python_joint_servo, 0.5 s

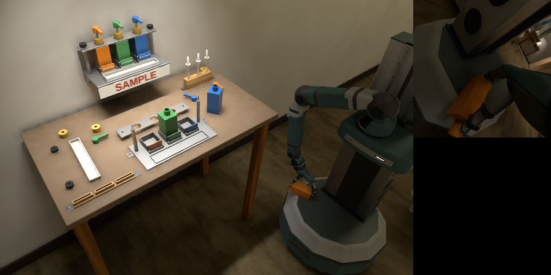R joints 83 103 86 26 164, 77 -189 303, 17 2 -99, -33 94 -3, 96, tips 15 -18 121, 21 109 123, 4 105 125. Torso joints 502. Base. Camera 1219 369 1720, -46 -58 -67, -79 61 2
arm.servo_j([1.456, 1.804, 1.509, 0.459, 2.857])
arm.gripper.move(0.096)
arm.move_thumb(0.015, -0.018, 0.121)
arm.move_index(0.021, 0.109, 0.123)
arm.move_middle(0.004, 0.105, 0.125)
torso.move(0.502)
base.move(0.000, 0.000, 0.000)

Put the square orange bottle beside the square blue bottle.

arm.servo_j([1.458, 1.758, 1.571, 0.441, 2.852])
arm.gripper.move(0.094)
arm.move_thumb(0.016, -0.004, 0.125)
arm.move_index(0.021, 0.103, 0.125)
arm.move_middle(0.004, 0.103, 0.126)
